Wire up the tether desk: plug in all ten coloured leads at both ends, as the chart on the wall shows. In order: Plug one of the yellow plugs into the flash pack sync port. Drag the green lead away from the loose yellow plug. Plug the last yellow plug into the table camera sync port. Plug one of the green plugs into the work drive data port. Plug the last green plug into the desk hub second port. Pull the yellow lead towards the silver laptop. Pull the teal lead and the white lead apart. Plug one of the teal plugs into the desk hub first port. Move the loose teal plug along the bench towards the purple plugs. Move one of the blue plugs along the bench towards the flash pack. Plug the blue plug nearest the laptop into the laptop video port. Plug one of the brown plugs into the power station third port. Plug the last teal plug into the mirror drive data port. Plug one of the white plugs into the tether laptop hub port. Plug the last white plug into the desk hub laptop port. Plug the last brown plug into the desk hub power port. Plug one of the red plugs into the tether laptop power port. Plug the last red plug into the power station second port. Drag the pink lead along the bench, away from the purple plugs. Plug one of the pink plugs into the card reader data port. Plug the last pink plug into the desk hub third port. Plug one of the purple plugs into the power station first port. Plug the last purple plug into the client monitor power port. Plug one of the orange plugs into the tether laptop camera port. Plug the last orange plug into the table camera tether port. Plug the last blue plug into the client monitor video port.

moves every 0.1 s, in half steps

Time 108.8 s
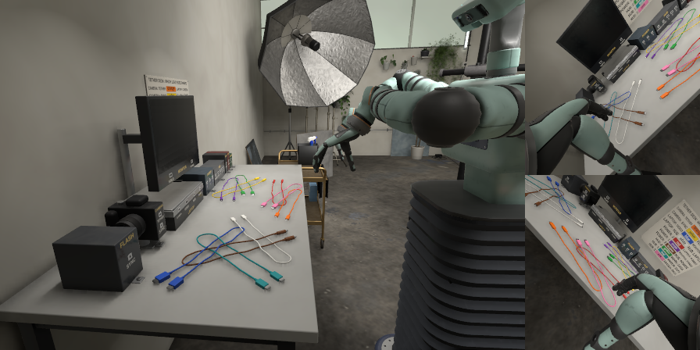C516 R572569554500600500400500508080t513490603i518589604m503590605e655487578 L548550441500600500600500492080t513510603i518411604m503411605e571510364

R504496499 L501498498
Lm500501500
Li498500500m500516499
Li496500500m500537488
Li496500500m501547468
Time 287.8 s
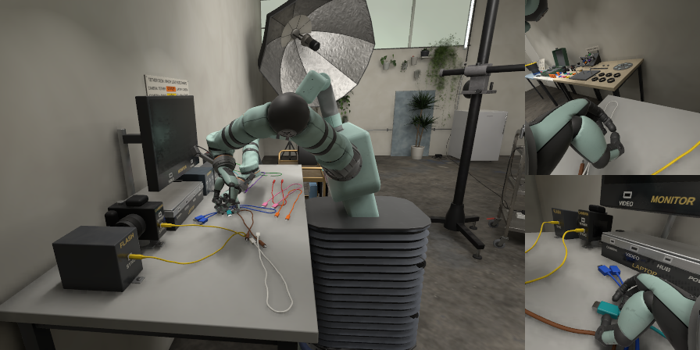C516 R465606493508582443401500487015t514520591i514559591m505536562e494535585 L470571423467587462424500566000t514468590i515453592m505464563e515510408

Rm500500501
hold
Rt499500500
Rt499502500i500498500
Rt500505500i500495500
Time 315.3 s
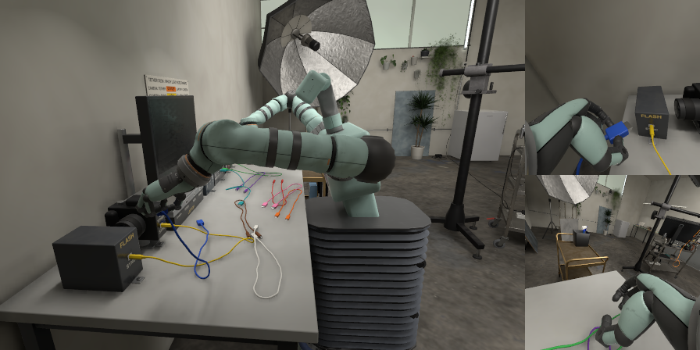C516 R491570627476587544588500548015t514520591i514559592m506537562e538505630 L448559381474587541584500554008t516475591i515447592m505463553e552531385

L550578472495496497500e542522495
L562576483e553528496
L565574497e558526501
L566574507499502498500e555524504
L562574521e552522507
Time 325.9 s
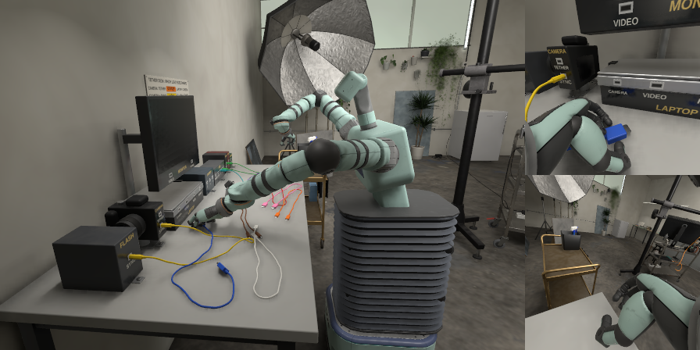C516 R531570649476587544588500548015t514520591i514559591m506537562e578505652 L444606473465574557585500552019t514483591i514439592m505463562e539539431

L502500499
Lm500500501
hold
hold
hold
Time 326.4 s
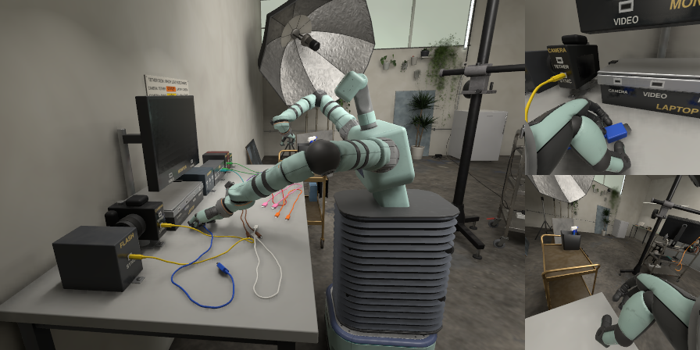C516 R531570649476587544588500548015t514520591i514559591m506537562e578505652 L444606473465574557585500552018t514483591i514439592m505464562e539539431

hold
Lt501495500i501505500
hold
Li501505500
Lt500498500i500505500
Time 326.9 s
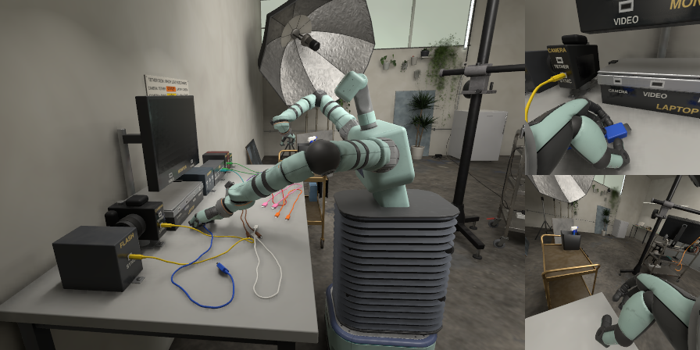C516 R531570649476587544588500548015t514520591i514559591m506537562e578505652 L444606473465574557585500552012t515478591i515444592m505464562e539539431

Lt500498500i500505500
Lt500498500i500500499
Lt500501500i500501500
Lt501492496i502510495m500500499
Lt502483492i504519490m500500497
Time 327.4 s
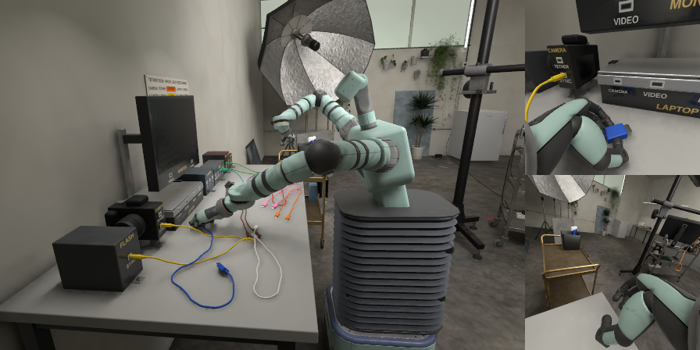C516 R531570649476587544588500548015t514520591i514559592m506537562e578505652 L444606473465574557585500552009t515477590i515447592m505464562e539539431

Lt502480489i504520487
Lm500500497
Lt502479489i504520487m500500497
hold
Li504521487m500500497
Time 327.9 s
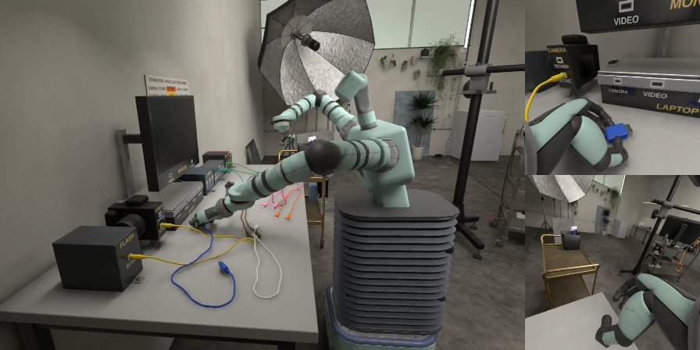C516 R531570649476587544588500548015t514520591i514559592m506537562e578505652 L444606473465574557585500552008t515476591i516447592m505464557e539539431

hold
hold
Lt502479488i505521486m500500498
hold
L502496501
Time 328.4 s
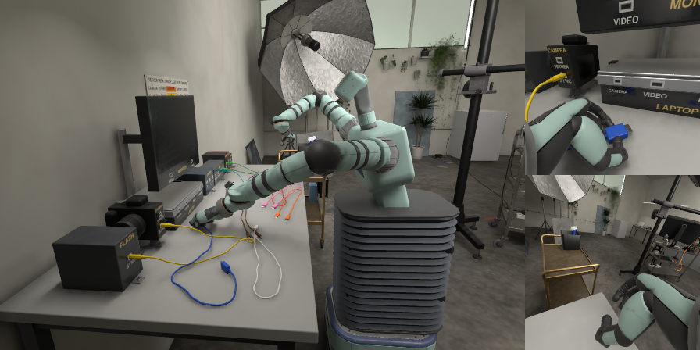C516 R531570649476587544588500548015t514520591i514559591m506537562e578505652 L444606473465574557585500552008t515476591i515447592m505463554e539539431

L502484501m500499499
L502468499500498500500
L504446501500488500500e502462508
L507434502502478499500
L508438506502470499500t502478486i505522485
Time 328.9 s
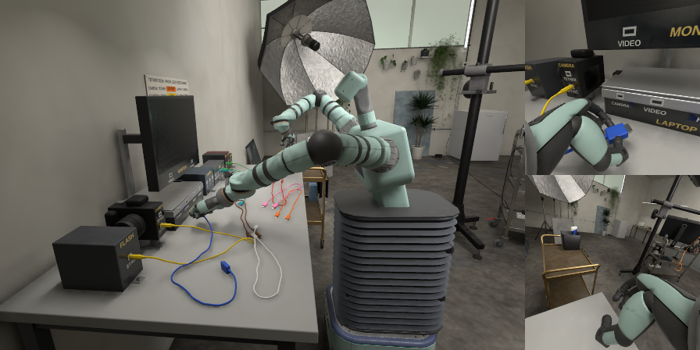C516 R531570649476587544588500548015t514520591i514559592m506537562e578505652 L444596473460574554580499560008t515476591i515447592m505463553e540532431

L511450511502466499500t502476485i505523483
L519460518502466501500
L527470524501466502500
L533480529500466500500
L536488534502464499500
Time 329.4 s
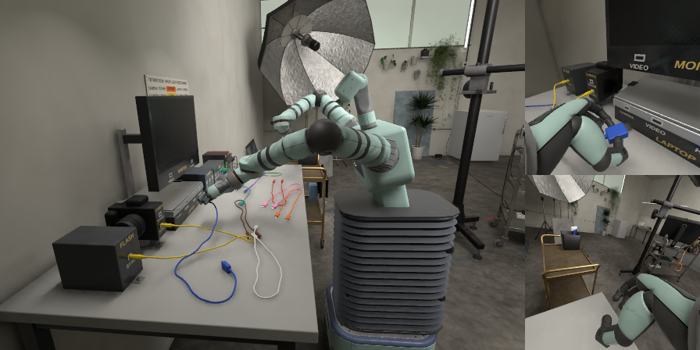C516 R531570649476587544588500548015t514520591i514559592m506537562e578505652 L450586478444573540557498582008t515476591i515447592m505462553e539526435

L531498537502464501500
L521506538501466502500
L496510532500466500500
L474512526502464499500
L463514518502464501500
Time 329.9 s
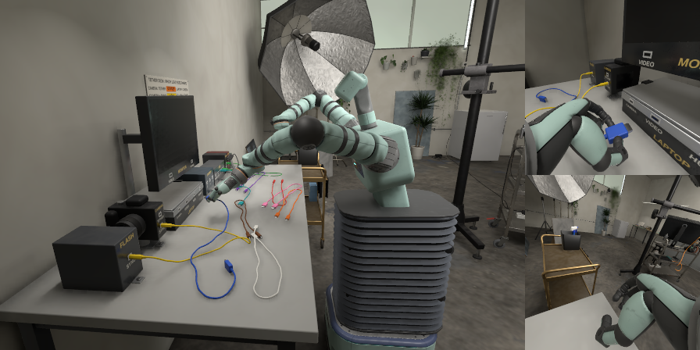C516 R531570649476587544588500548015t514520591i514559592m506537562e578505652 L451588486433572520526497596008t515476591i515447592m505462553e530526449

L461512510501468502500
L462508506501478502500
L466506505501488502500
L478504502
L489502499
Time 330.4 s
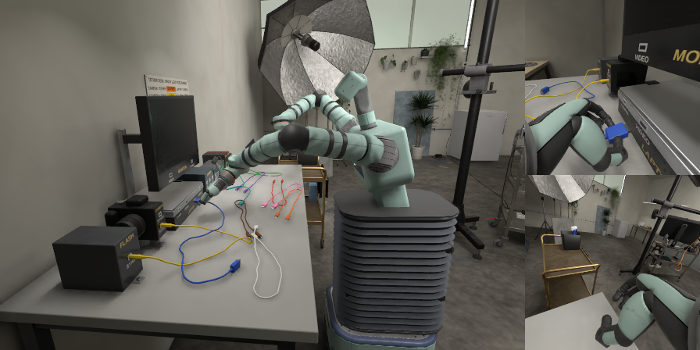C516 R531570649476587544588500548015t514520591i514559592m506537562e578505652 L440592487430571508508496600008t515476591i515447592m505462553e524531462

L496498499
hold
hold
L502498499
hold
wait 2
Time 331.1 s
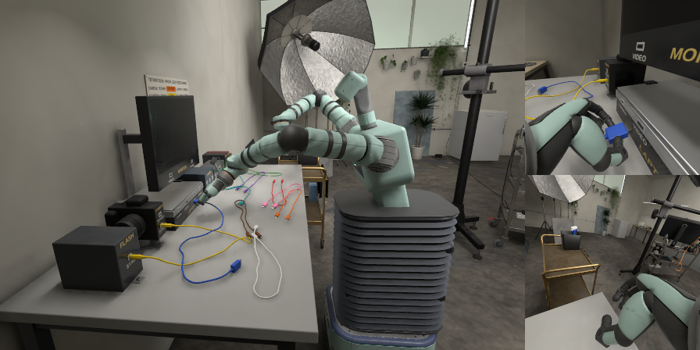C516 R531570649476587544588500548015t514520591i514559592m506537562e578505652 L439592488430571509509496600008t515476591i515447592m505462553e523532463

L496496499498500494500
L487496499499502490500
L485498500499502488500
L485498500499502488500
L490496501
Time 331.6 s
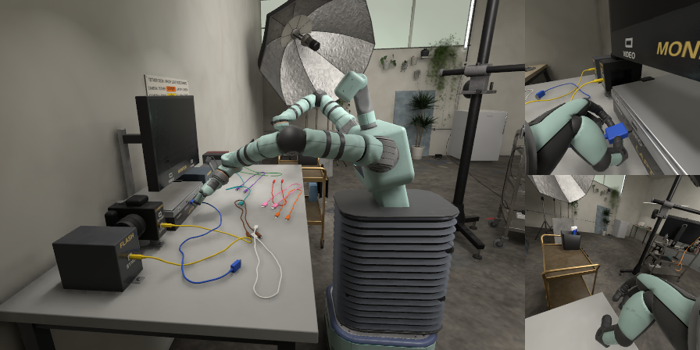C516 R531570649476587544588500548015t514520591i514559592m506537562e578505652 L436592488437577508509497600008t515476591i515447592m505462553e522533466

L496496501499500498500
L496496499
L493496498
L494496500502496501500
L492496502502494501500
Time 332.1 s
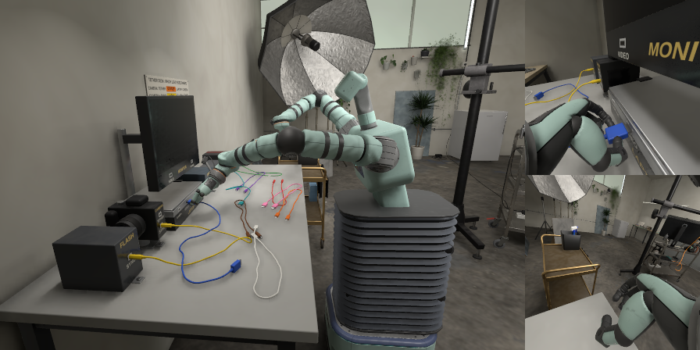C516 R531570649476587544588500548015t514520591i514559592m506537562e578505652 L434592488438578508508496600008t514476591i515447592m505462553e522535468

hold
hold
hold
L495496503504492501500
L491496505508486500500
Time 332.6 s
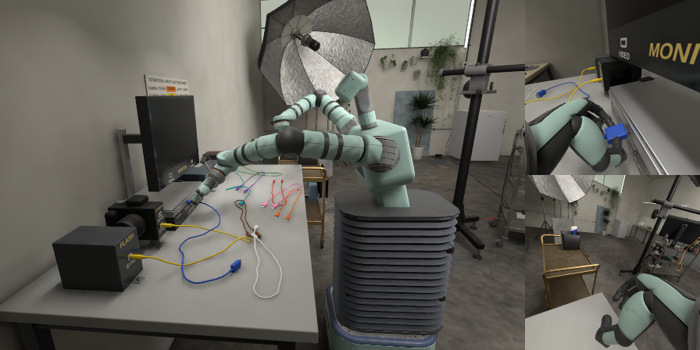C516 R531570649476587544588500548015t514520591i514559592m506537562e578505652 L434592488437577507504495600008t513475591i515447593m505462553e521536470

L491496505506488498500
L491496505502494499500
L488498503502496501500t507477485i505524482
L488498503
L488498503
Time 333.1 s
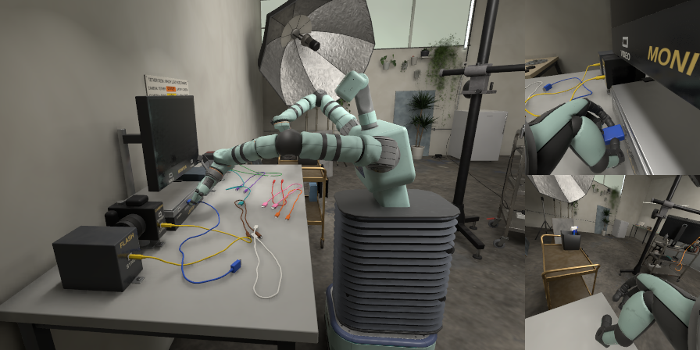C516 R532570649476587544588500548015t514520591i514559592m506537562e578505652 L432592489437577505497491600008t511475590i515446593m505462553e521537474

L486498504500500500500
Lt506477486
hold
hold
L496498501t504488494i503514492
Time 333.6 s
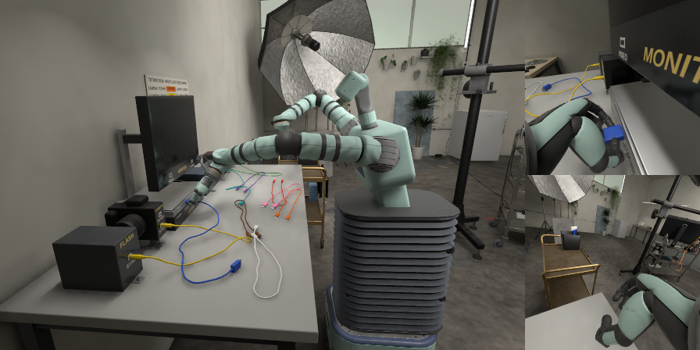C516 R532570649476587544588500548015t514520591i514559592m506537562e578505652 L431592489437578505497491600008t510475590i515446593m505462553e520538475

L499500502t501500500i500501500
L501498502t500501500i499499500
L502498501t500502500i499498500
L504498501t500503500i499498499
L508496500t500504500i500498499
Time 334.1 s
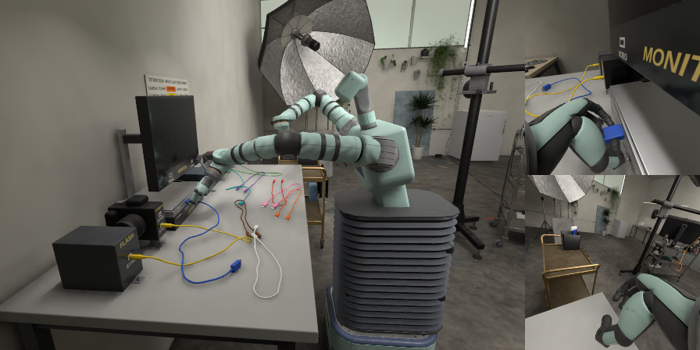C516 R531570649476587544588500548015t514520591i514559592m506537562e578505652 L431592489437577505497491600011t511477590i515444593m505462553e520537474

L516486500t501505500i499494499m500501503
L530472496500498500500t502503500i499495499m500501506
L552454486499492498500t503502500i499497499m500501506
L568446475499484498500i499501500m500500505
L565460466499476496500m500500504
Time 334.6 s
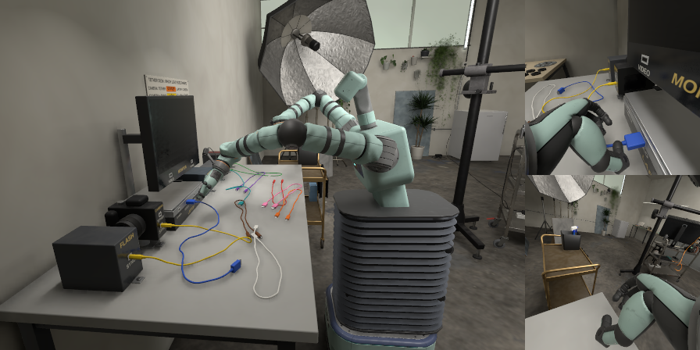C516 R531570649476587544588500548015t514520591i514559592m506537562e578505652 L442583486437578501491491599017t513481590i514439591m505464560e524527466

L556480460500468494500i500501500
L548492456500464494500
L546496455498462494500
L545498453498462494500
L545500451500462494500
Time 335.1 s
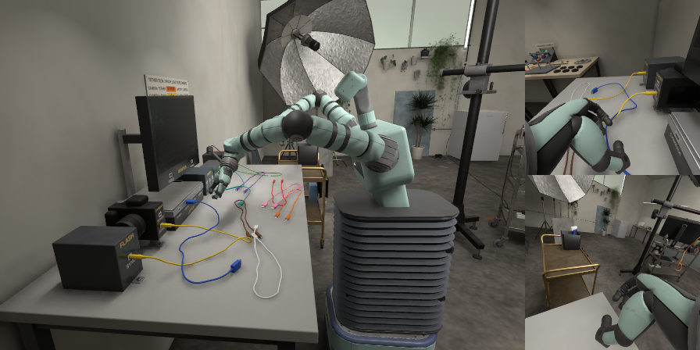C516 R531570649476587544588500548015t514520591i514559591m506537562e578505652 L455581473443580481459493591017t514481590i514440592m505464562e527521462

L545498453501462496500
L543498453501462496500
L543500451500462494500
L543500451500464494500
L543500451501464496500
